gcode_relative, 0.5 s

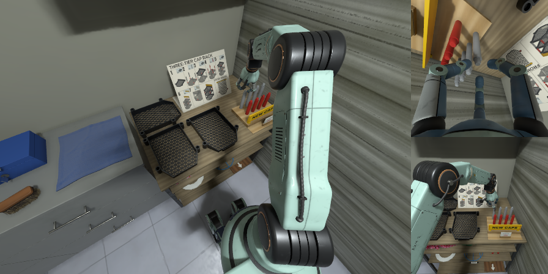R 587 -301 202, 26 -21 -94, 95 20 22, 35, tips 0 -26 147, 22 13 147, -22 13 147. Base. Camera 41 182 691, 53 -22 -82, -39 -92 0

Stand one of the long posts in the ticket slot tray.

G91 G1 X4.1 Y-1.1 Z-2.2 A0.5 B-1.1 C-0.7 S35.6
